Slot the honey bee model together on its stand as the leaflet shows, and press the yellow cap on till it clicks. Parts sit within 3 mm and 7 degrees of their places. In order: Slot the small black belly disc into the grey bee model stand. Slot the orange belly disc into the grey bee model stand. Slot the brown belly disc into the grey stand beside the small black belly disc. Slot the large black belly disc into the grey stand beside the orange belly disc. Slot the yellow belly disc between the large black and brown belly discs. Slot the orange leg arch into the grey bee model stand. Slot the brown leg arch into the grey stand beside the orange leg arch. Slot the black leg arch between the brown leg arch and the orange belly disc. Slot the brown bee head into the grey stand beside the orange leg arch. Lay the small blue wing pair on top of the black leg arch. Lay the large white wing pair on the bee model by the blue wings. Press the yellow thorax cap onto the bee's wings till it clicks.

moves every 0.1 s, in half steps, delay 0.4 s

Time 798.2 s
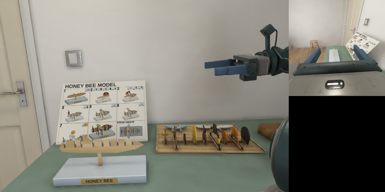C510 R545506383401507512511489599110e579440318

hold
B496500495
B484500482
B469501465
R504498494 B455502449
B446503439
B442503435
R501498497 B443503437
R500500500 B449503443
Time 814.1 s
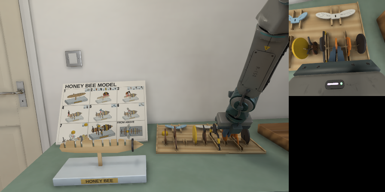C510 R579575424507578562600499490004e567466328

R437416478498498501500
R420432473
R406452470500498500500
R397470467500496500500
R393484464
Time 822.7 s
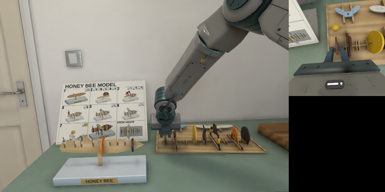C510 R518576430506579561600500491019e548475334

R500476500
R500454500
R499432498
R498418494
R488406485
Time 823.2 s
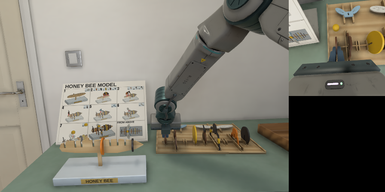C510 R518575430505579561600500491004e548475334

R477404472
R462416454500498500500
R450432439500496500500
R440452428
R436468421500496500500
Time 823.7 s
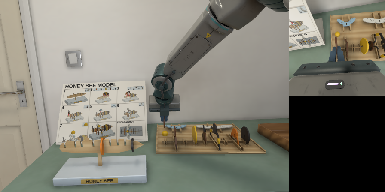C510 R516555428505579562600500491004e553467329

R432482418500496500500
R432492416500496500500
R431498414498496501500
R432502418498496501500
R439508424500496500500
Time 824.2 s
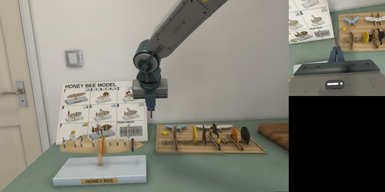C510 R502541410503578562600500495004e550455316

R446516432
R462526454500498500500
R481530477
R495522493
hold
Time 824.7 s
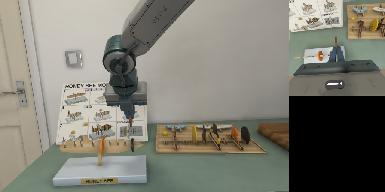C510 R484541389501578562600500498004e543450306

hold
hold
R498500501
hold
hold
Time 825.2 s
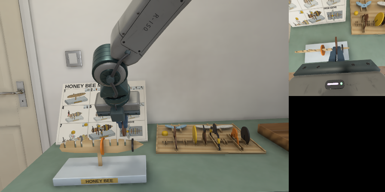C510 R481546384500578562600500499004e539450306

hold
R500512500
R500526500499500498500
R500532500
R503530501
R503530501
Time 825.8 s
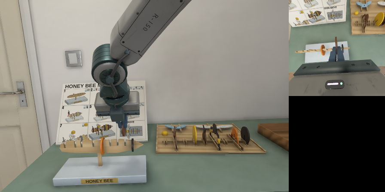C510 R480546384500578562600500499004e539451306

R500528500
R499516498
hold
hold
hold
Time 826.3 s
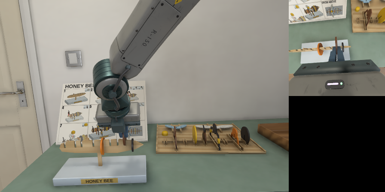C510 R480554384501579562600499499004e536453309

hold
R501500502
hold
R501500504
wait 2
R503512503
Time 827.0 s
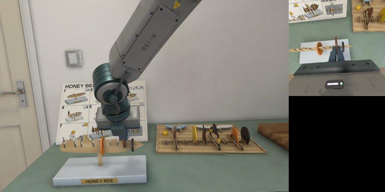C510 R480556384501579562600500499004e535454309

R503526501
R501536502
R501534502500500500514
R503520501500500500509
hold
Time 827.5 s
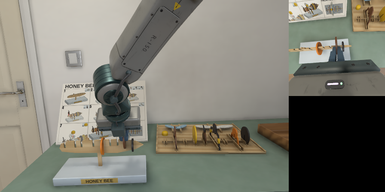C510 R481557384501579562600500499004e535454310

R499500498
R499494498
R497468499
R504442501
R533436509
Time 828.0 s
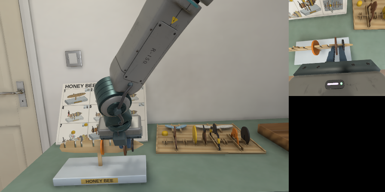C510 R481563385501579562600500499013e533457312

R566448523
R590472531
R600490534500502500509
R604502535
R604504535500502500500
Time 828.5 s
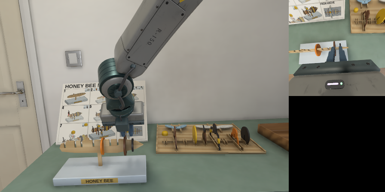C510 R485552386501579562600500499013e537452308

R606506534
R603506533500502500500
R604506535500504500500
R604506535
R605506532500502500500
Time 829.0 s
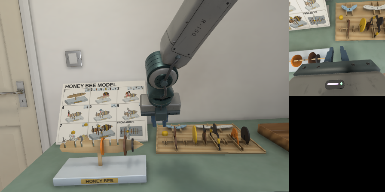C510 R512550395502579562600500498022e550448305

R605506532500502500500
R604506535
R604506535500502500500
R604504535
R603504533500504500500
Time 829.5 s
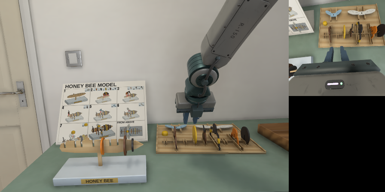C510 R539552403503579561600500495022e560447306

R603506533
R603508533501502502500
R603508533
R605510532500502500500
R596514531
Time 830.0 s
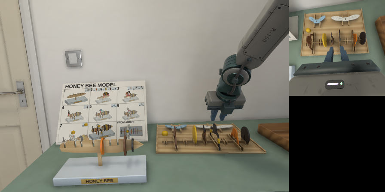C510 R567553413505579561600499493022e574451310

R582520528500502500500
R560524519
R534524511
R513514506502500499500
hold
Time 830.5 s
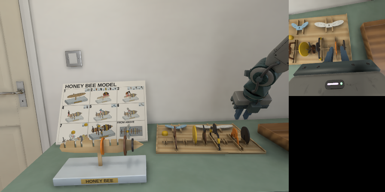C510 R593557421505579561600500492022e596460313

hold
hold
R502500499
hold
hold
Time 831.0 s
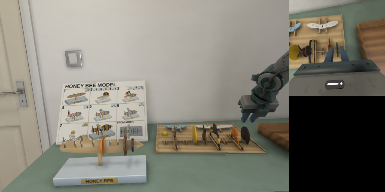C510 R600560423505579561600500491022e602465316

hold
hold
hold
R499500498
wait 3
R499516496
R498534494
R496550495
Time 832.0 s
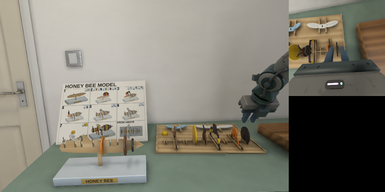C510 R600560423506579561600500491022e602465316

R497556497
R497548499
R500534500
R502518499
hold
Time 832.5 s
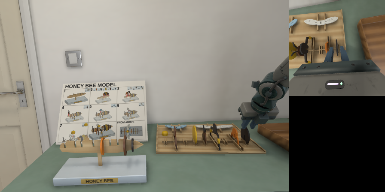C510 R599568422505579561600500491022e599466319

hold
R500500500
R500500500500500500478
hold
hold
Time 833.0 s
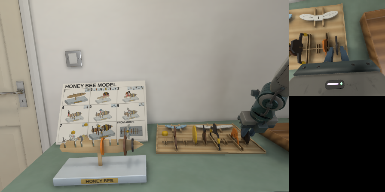C510 R599575422505579561600500491022e593468324

hold
R500488500
R500466500
R499438498
R497418499501500502500
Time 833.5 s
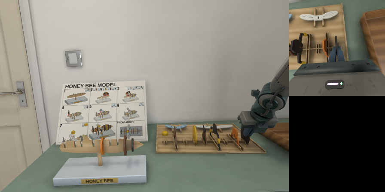C510 R599575422505579561600500491004e592468324

R488408496
R471402491
R446408485500498500500
R425422480
R410444475500498500500
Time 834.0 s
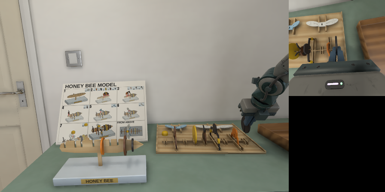C510 R599561422506579561600500491004e600464316

R398464471
R394480470500498500500
R392490471
R391498469498498501500
R391500469
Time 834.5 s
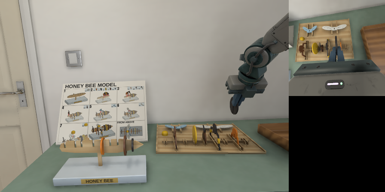C510 R581541417505578562600500492004e595454306

R393500468500498500500
R391498469500498500500
R390500467500498500500
R391500469500498500500
R391500469500498500500
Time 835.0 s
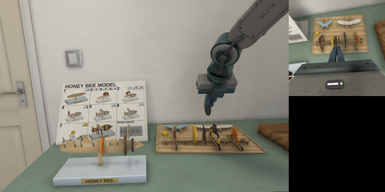C510 R553539409504579561600500494004e578447303

R390502467500496500500
R390502467
R390500467
R389498470500498500500
R391500469
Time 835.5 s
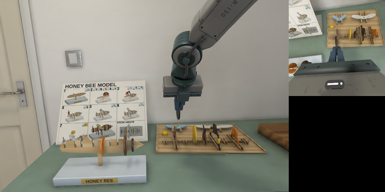C510 R524539400503579562600500496004e564445303

R390502467500498500500
R390500467500498500500
R395502468500498500500
R403508471500498500500e451530524
R424518477500498500500
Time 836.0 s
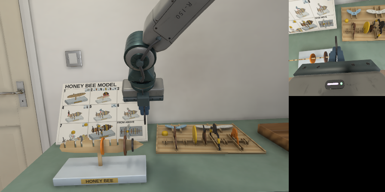C510 R494539392502579562600500497004e552448306

R453528487500498500500
R481524494
R496512499
R500502500
hold
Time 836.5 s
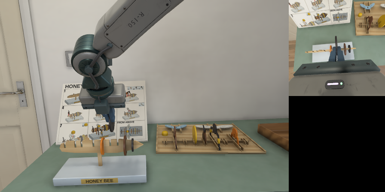C510 R470542385501579562600500499004e539455312

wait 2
R500508500
R500520500
R500526500
R500526500
R500524500
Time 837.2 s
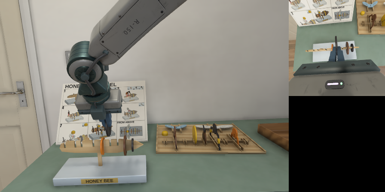C510 R468544384500579562600500500004e537456313

R501526502
R502524499
R502520499
R500512500
hold
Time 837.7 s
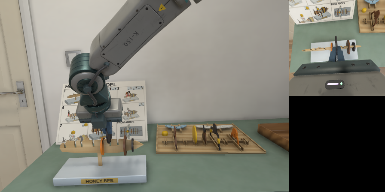C510 R468551384500579562600500500004e535459315

R500500500
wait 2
R500508500
R500518500
R500526500
R500526500
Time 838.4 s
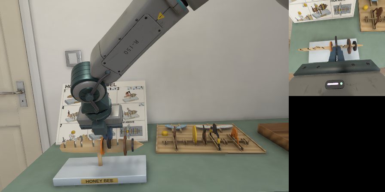C510 R468554384500579562600500500004e534460316

R501530502499500498500
R500524500499500498515
R500514500500502500509
hold
hold
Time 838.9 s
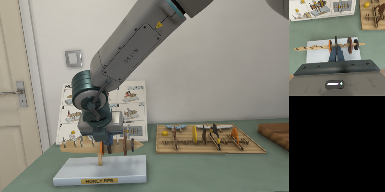C510 R468560384500579562600500499004e532462318

R500492500
R500466500
R505438502
R531432516
R563448535
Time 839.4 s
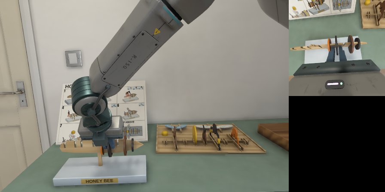C510 R468562384501579562600500499013e531464319

R586474545500502500500
R594496549500504500509
R595506551
R596510553500502500500
R597510552501504502500
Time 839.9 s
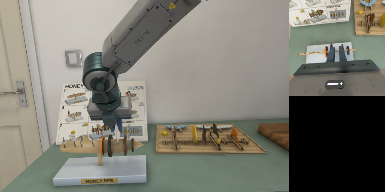C510 R477549389501579562600500498013e538457315

R595510551
R594510549500502500500
R597510550500504500500
R597510550
R597510550500502500500
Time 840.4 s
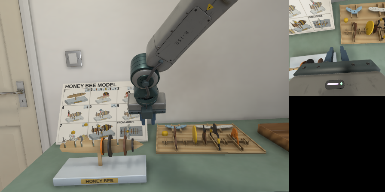C510 R502551403503579562600500495022e551455316

R597512550500502500500
R595514551500504500500
R587518547
R576524541500502500500
R555526529
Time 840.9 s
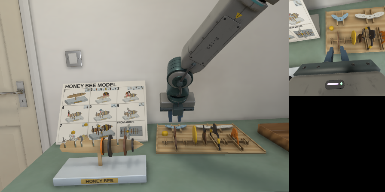C510 R528554416504579561600500493022e562457319

R534524518
R513516508
hold
hold
R499498498
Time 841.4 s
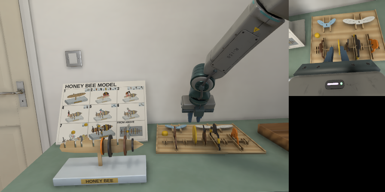C510 R547559426505579561600500491022e572462324

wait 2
R500500500
hold
R500502500
R503514501500502500500e503508508
R503530503
R503546503
R500552500
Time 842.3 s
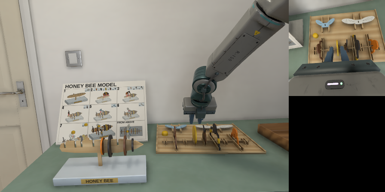C510 R548561427506579561600500491022e572463325

R500544500
R500530500
R498514501
R499506498
hold
